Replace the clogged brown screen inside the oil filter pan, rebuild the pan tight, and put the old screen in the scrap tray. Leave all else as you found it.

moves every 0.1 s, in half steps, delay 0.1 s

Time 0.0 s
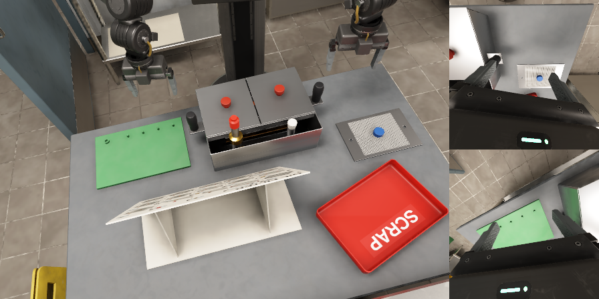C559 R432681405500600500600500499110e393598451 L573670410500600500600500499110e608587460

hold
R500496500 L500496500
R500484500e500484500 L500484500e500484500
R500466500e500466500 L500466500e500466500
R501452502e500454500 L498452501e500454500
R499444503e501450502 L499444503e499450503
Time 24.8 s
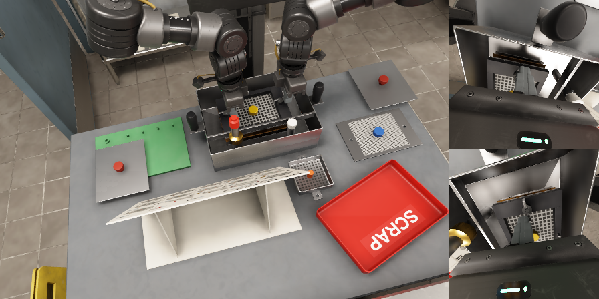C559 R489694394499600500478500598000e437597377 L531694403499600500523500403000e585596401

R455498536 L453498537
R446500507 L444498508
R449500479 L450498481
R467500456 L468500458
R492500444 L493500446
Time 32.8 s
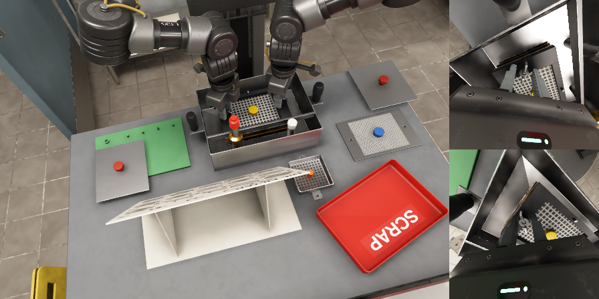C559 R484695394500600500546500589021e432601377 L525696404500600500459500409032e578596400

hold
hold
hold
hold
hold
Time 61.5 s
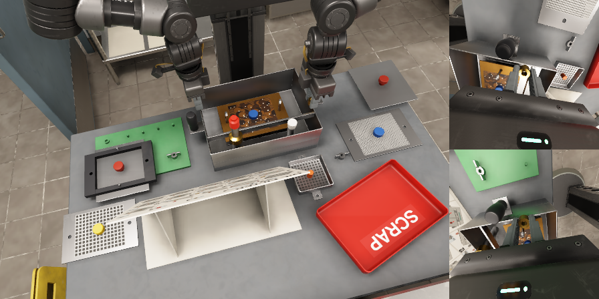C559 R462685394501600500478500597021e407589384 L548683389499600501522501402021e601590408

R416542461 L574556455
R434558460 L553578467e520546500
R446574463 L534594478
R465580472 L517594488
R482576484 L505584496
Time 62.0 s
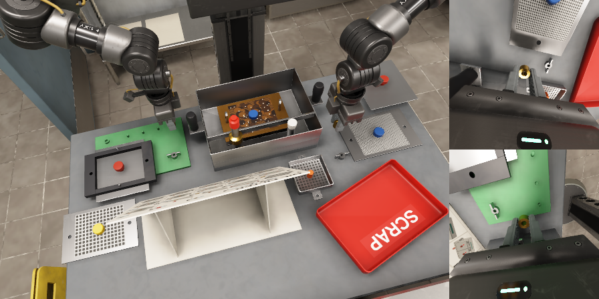C559 R442698385501600500477500597021e388600391 L565699379500600501522501402021e609601409

R495554494 L503558501
R500530500 L501534502
R501512502 L499514503
R501504502
hold
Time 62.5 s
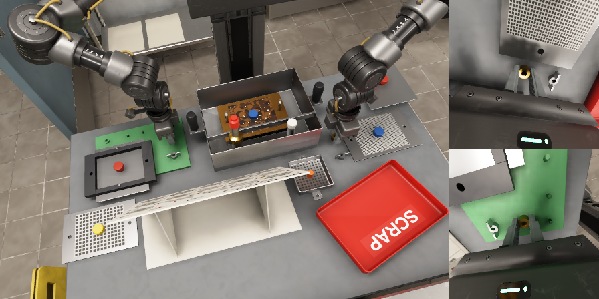C559 R439711383500600500477500597021e387610390 L566713379500600500522500402021e608611408

hold
L500502500500500500515
hold
hold
hold
L500496500
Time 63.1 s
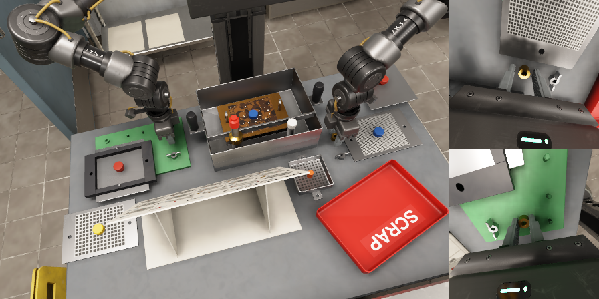C559 R439711383500600500478500597021e387610390 L565713379500600500522500402036e608611408

L500476500
L500452500
L498422501e506442508
L495406502500500500510e502430510
L475402507e493430508
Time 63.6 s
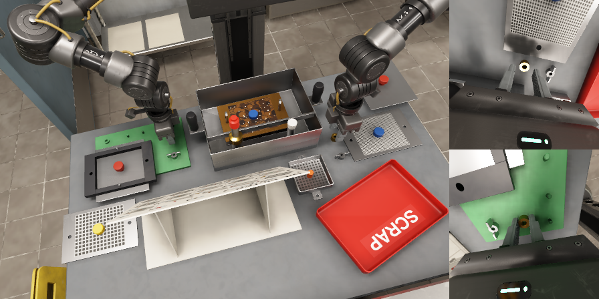C559 R439711383500600500478500597021e387610390 L565704379500600500522500402036e609605409

L452412515e478440501
L427434524e460458490
L410456530e441468481
L398478533
L397492534
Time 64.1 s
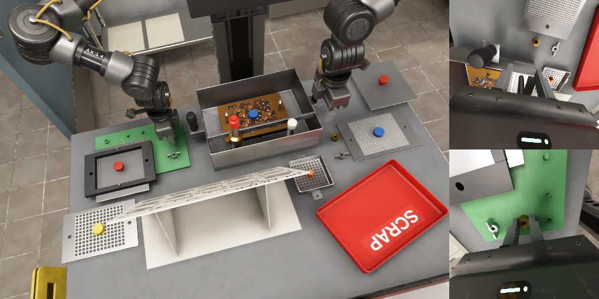C559 R439711383500600500478500597021e387610390 L551684384500600500522500402046e601590408

L397502534
L398508533
L397514534
L398520533e407514483
L403534533e406524486
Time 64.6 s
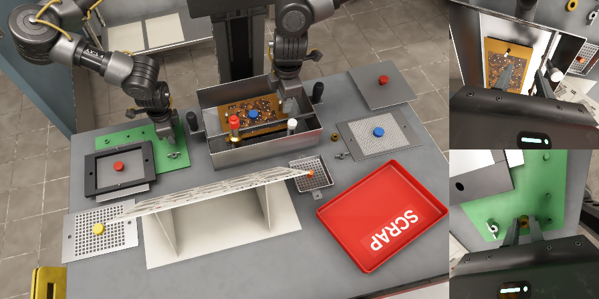C559 R439711383501600500478500597021e387610390 L523684392500600500522500402046e579592401

L415548530e414540489
L443552519e439544492
L471548509e467538495
L493528503
L498510501
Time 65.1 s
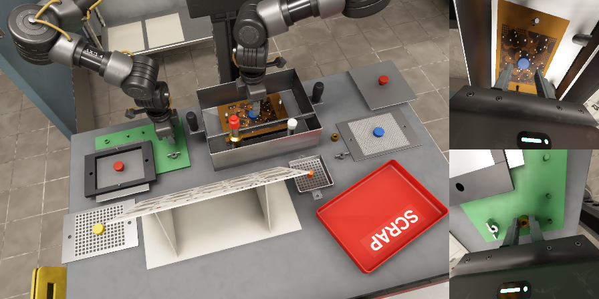C559 R439711383501600500478500597021e387610390 L505696399500600500522500402046e559601398

L500500500
hold
hold
hold
L502500499
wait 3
L503518501
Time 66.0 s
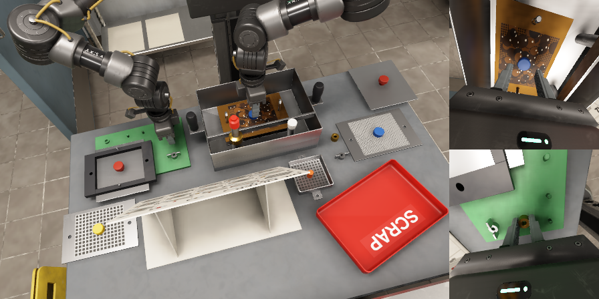C559 R439711383500600500478500597021e387610390 L505697399500600500522500402046e559602398

L503538501
L501544502
L500536500
L500520500
hold
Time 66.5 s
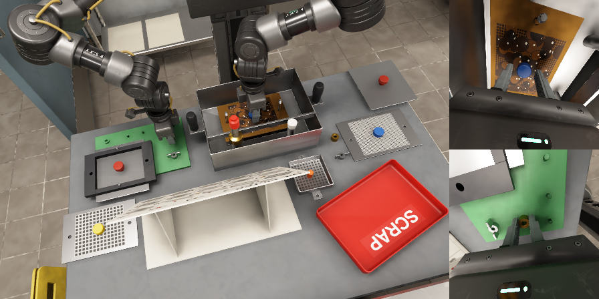C559 R439711383500600500478500597021e387610390 L505705399500600500522500402046e559608398

hold
L500498500500500500460
L500500500500500500460
L500500500500500500460
L500500500500500500460
